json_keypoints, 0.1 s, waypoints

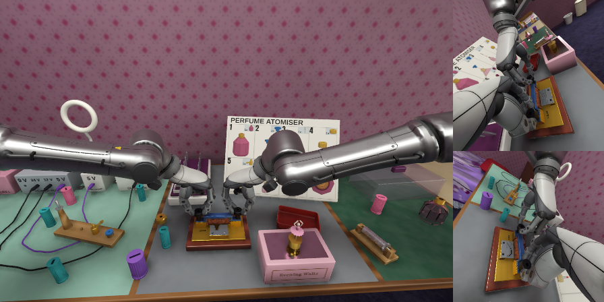R 596 -59 889, 0 -1 -100, 52 86 -1, 17, tips 16 33 134, 26 67 135, 7 67 134, -11 46 61. L 598 56 889, 0 2 -100, -32 95 2, 17, tips 16 -33 134, 25 -67 135, 6 -66 135, -11 -46 61. Base. Camera 146 -4 1299, 90 -4 -44, -5 -100 0
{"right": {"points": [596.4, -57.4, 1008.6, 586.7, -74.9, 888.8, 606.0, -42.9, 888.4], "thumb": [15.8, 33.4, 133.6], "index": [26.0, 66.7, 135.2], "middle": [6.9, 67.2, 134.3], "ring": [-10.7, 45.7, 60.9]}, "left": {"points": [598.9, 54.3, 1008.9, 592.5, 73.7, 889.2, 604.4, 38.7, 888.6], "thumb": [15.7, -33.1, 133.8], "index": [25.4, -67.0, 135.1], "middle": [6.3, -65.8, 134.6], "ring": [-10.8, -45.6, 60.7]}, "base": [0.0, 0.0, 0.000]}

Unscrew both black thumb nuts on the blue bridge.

{"right": {"points": [597.8, -59.2, 1008.8, 597.4, -70.5, 888.8, 599.1, -48.2, 888.8], "thumb": [16.5, 45.9, 130.8], "index": [25.0, 61.4, 133.7], "middle": [6.7, 62.7, 133.0], "ring": [-10.7, 46.2, 60.3]}, "left": {"points": [597.5, 55.3, 1008.2, 589.2, 63.8, 888.2, 605.8, 47.6, 888.2], "thumb": [16.6, -46.4, 130.1], "index": [24.4, -60.3, 133.1], "middle": [6.0, -60.1, 132.0], "ring": [-10.8, -45.5, 60.6]}, "base": [0.4, 0.3, 0.000]}
